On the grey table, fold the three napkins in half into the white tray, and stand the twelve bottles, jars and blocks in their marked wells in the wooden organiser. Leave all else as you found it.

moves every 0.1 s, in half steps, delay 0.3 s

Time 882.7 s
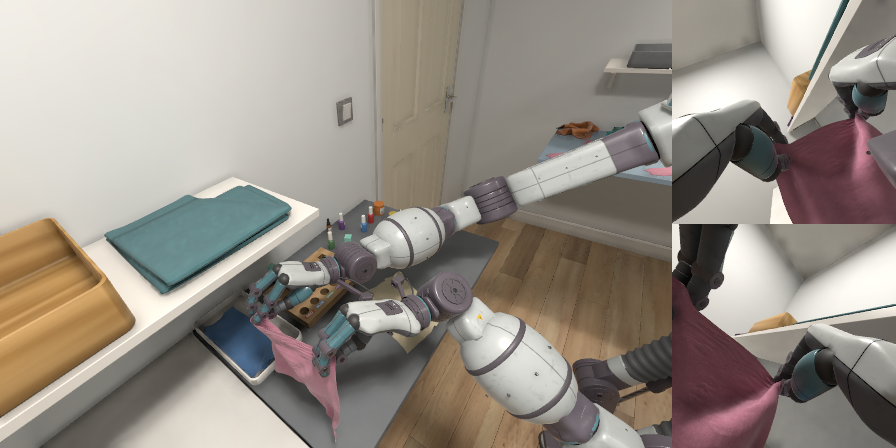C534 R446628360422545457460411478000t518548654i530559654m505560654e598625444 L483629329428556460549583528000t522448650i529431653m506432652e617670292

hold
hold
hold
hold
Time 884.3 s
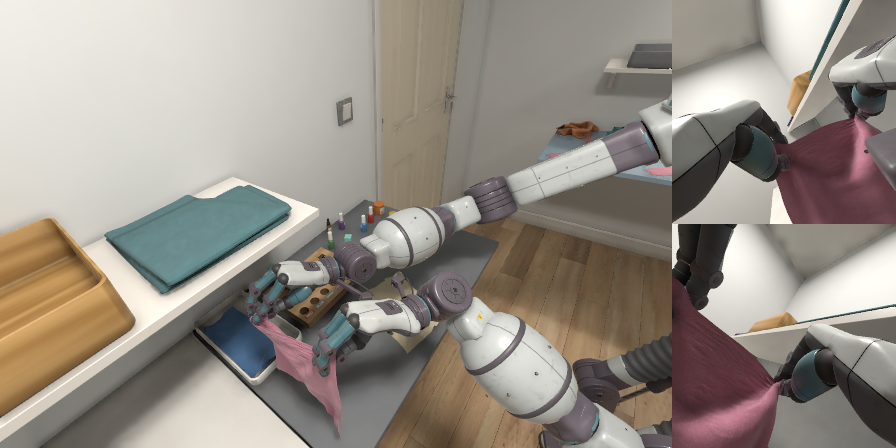C534 R446629360422545457460411478000t518548654i530559654m505560654e598625443 L483629330428556459549583528000t522448650i529431653m506432652e617670292

hold
hold
hold
hold
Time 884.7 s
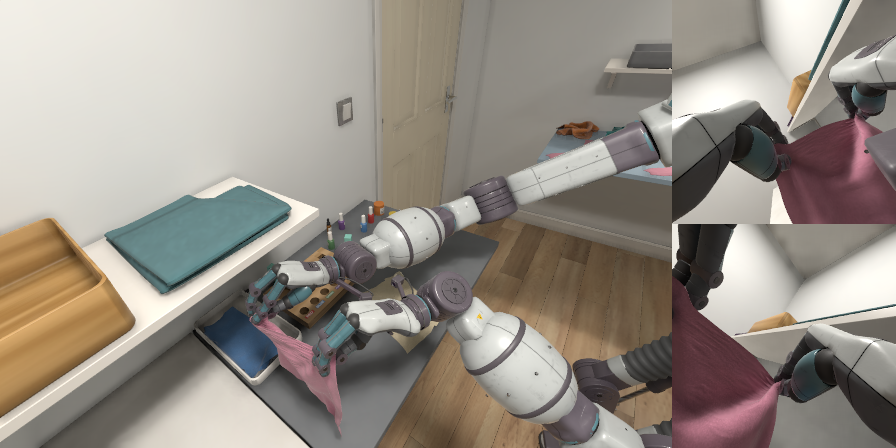C534 R446629360422545457460411478000t518548654i530559654m505560654e598625444 L483629330428556459549583528000t522448650i529431653m506432652e617670292

hold
hold
hold
L498500501
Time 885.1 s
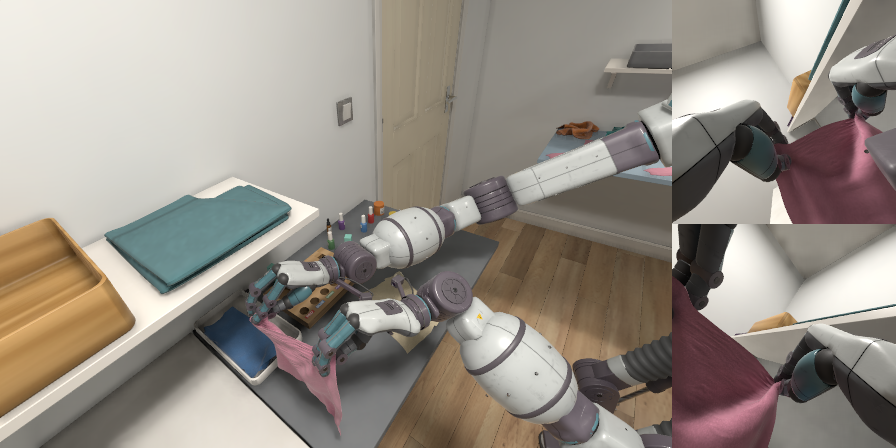C534 R446629360422545457460411478000t518548654i530559654m505560654e598625444 L483629330428556459549583528000t522448650i529431653m506432652e617670292

L496500505
L494500506
L496500505498498501500
hold
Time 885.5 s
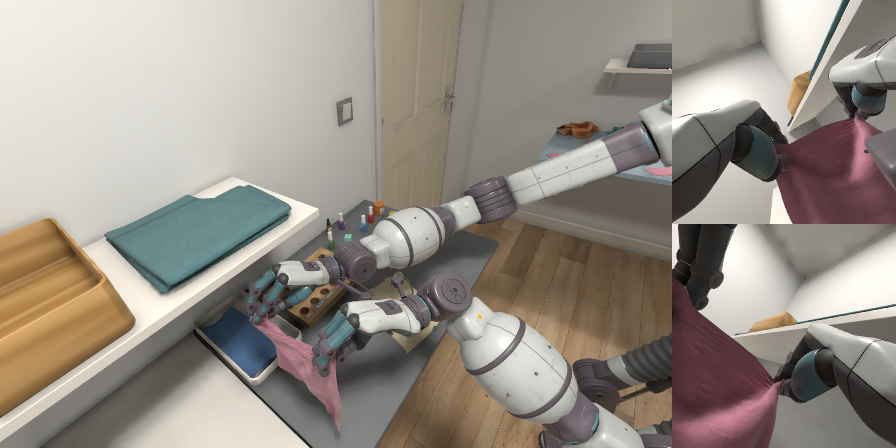C534 R446628360422545457460411478000t518548654i530559654m505560654e598625444 L482629330428556459549583528000t522448650i529431653m506432652e616670293

L498500501500500500500
hold
L500500500
R500500500
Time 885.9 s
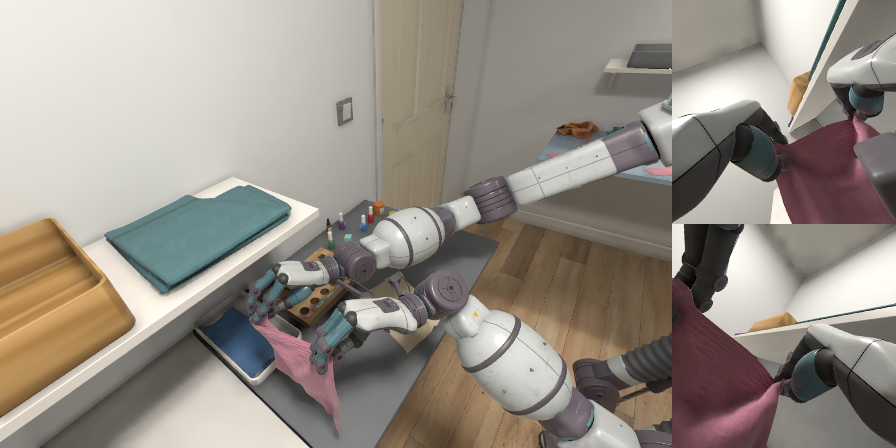C534 R446629360422545457460411478000t518548654i530559654m505560654e598625443 L482629331428556458548583528000t522448650i529431653m506432652e616670294

hold
hold
hold
hold
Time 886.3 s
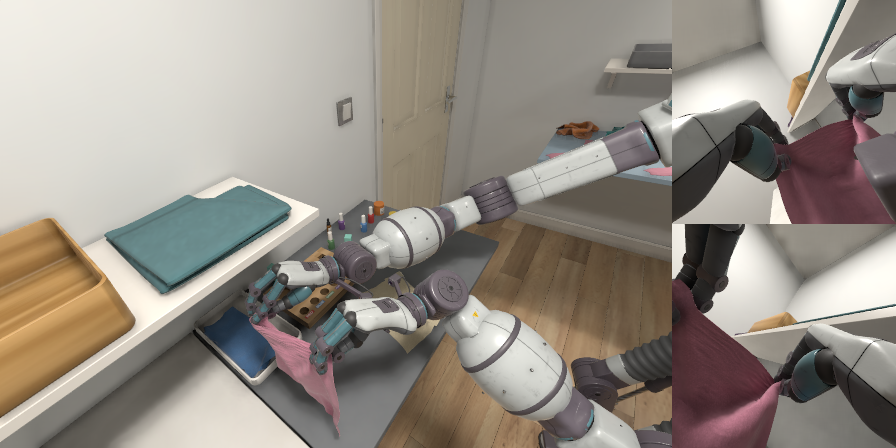C534 R446628360422545457460411478000t518548654i530559654m505560654e598625443 L481629331428556459549583528000t522448650i529431653m506432652e616670294

hold
B501500500
B507500500
B519500500
B532500500
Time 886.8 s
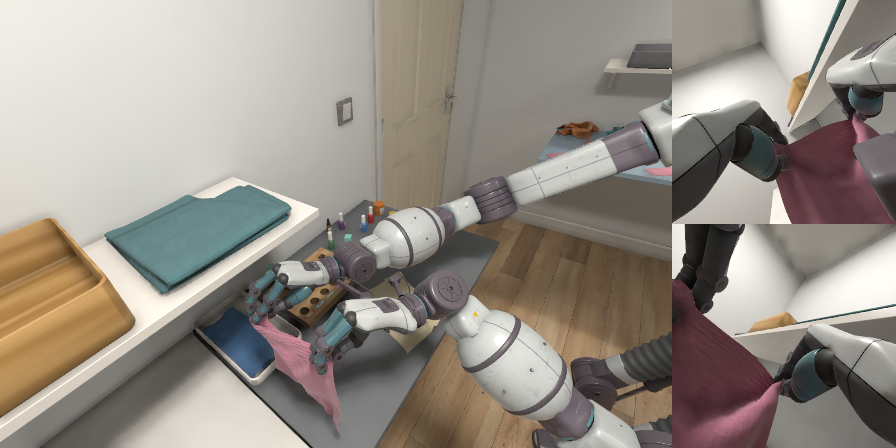C534 R446628360422545457460411478000t518548654i530559654m505560654e597625443 L481629331428556459549583528000t522448650i529431653m506432652e616670294

B544500500
B553500500
B560500500
B564500500
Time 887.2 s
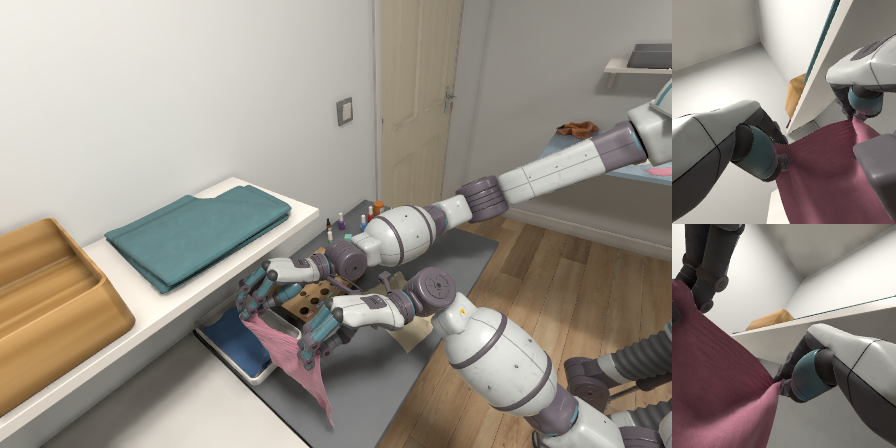C534 R435628363422545457460411478000t518548654i530559654m505560654e586625447 L471629334428556459549583528000t522448650i529431653m506432652e604670297

B566500501
B565500501
B561500500
B554500500
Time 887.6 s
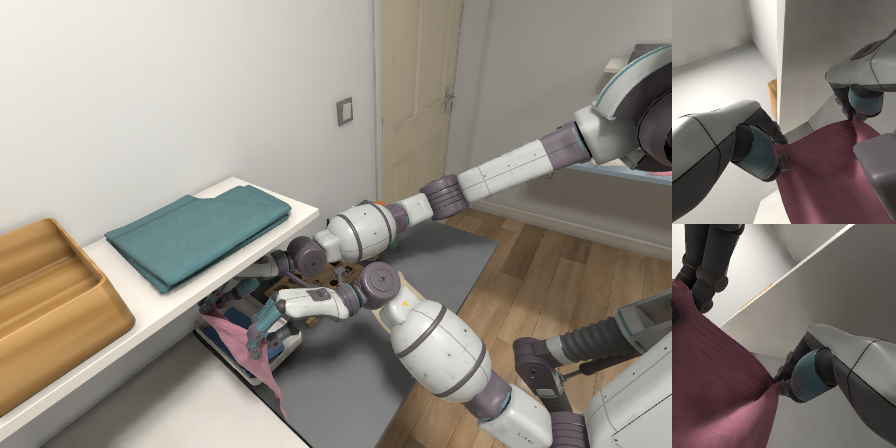C534 R409628371422545457460411478000t518548654i530559654m505560654e561625454 L445629341428556459549583528000t522448650i529431653m506432652e579670305

B546500500
B536500500
B524500500
B511500500
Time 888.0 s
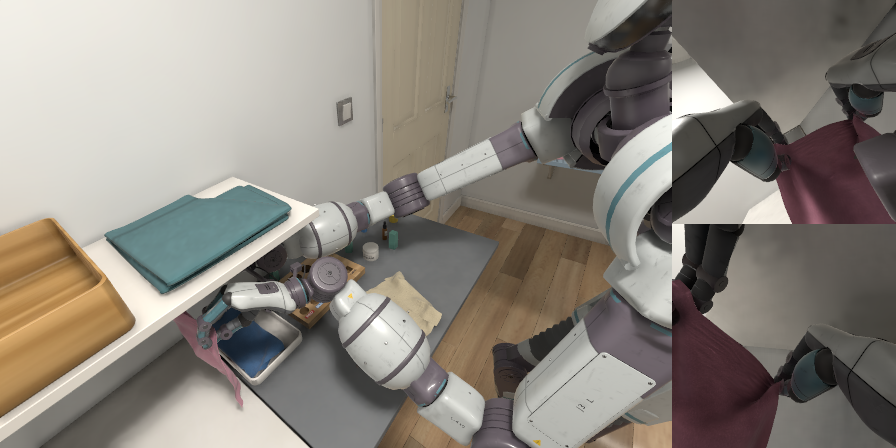C534 R386629377422546457460411478000t518548654i530559654m505560654e538625461 L421630348429556459549583528000t522448650i529431653m506432652e556670311

hold
hold
hold
hold
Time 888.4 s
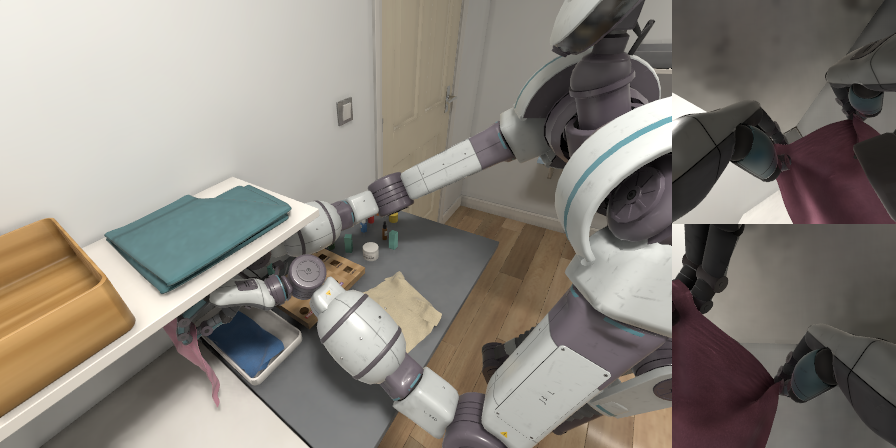C534 R380629379422546457460411478000t518548654i530559654m505560654e531625463 L415630350429556458549583528000t522448650i529431653m506432652e550670313

hold
hold
hold
hold
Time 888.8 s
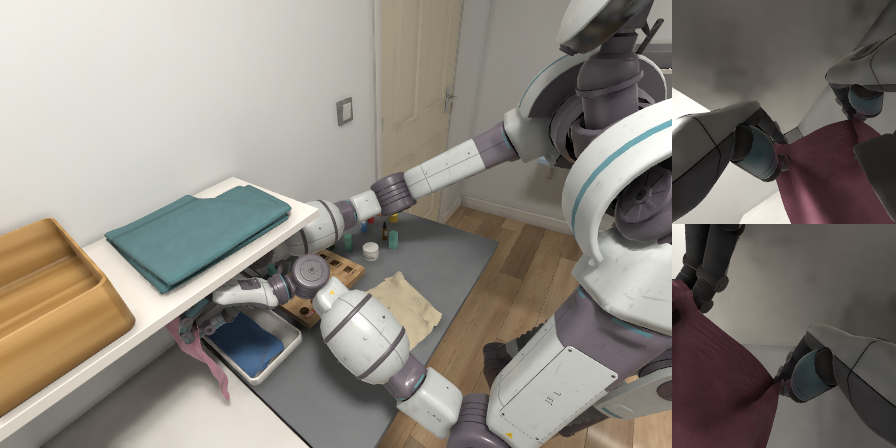C534 R380629379422546457460411478000t518548654i530559654m505560654e532625463 L416629350428556459549583528000t522448650i529431653m506432652e550670313

hold
hold
hold
hold
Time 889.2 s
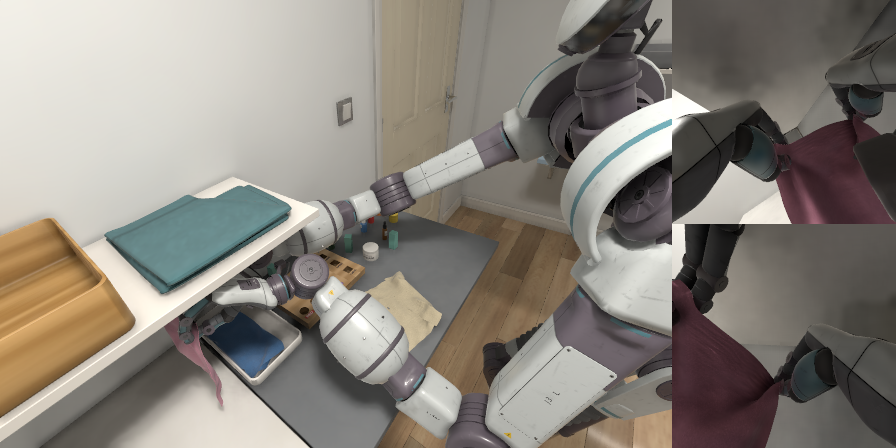C534 R380628379422545457460411478000t518548654i530559654m505560654e532625463 L416629350428556459549583528000t522448650i529431653m506432652e550670313

hold
hold
hold
hold
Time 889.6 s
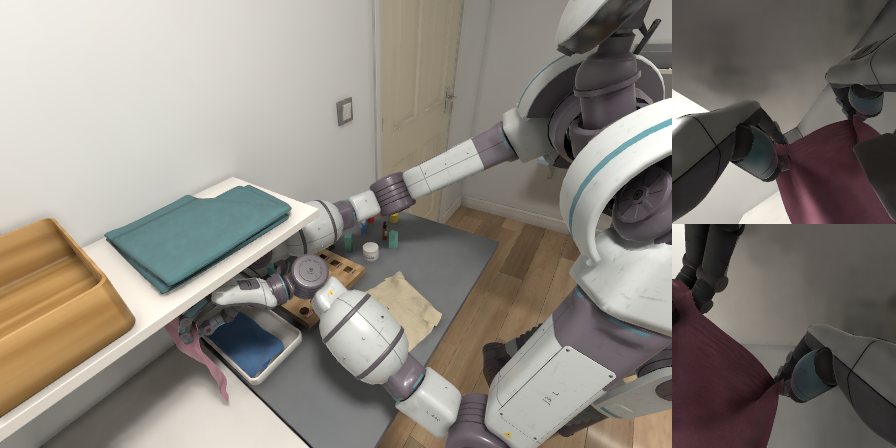C534 R380628379422545457460411478000t518548654i530559654m505560654e532625463 L416629350428556459549583528000t522448650i529431653m506432652e550670313

hold
hold
hold
hold
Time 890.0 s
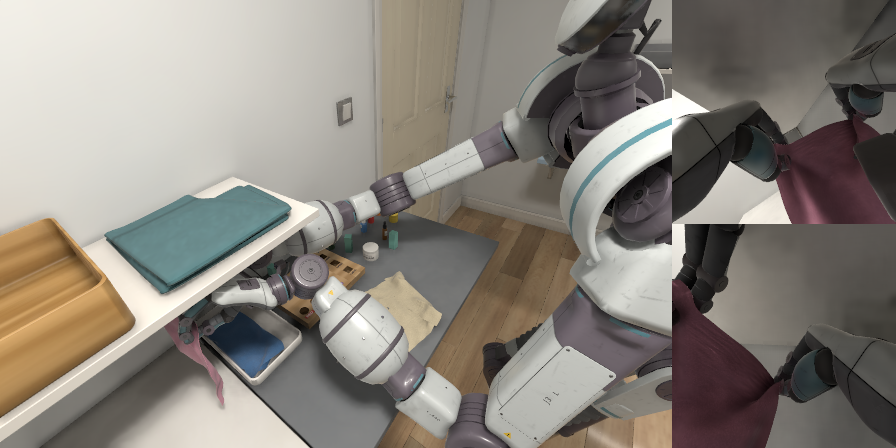C534 R380629379422545457460411478000t518548654i530559654m505560654e532625463 L416629350428556459549583528000t522448650i529431653m506432652e550670313

hold
hold
hold
hold
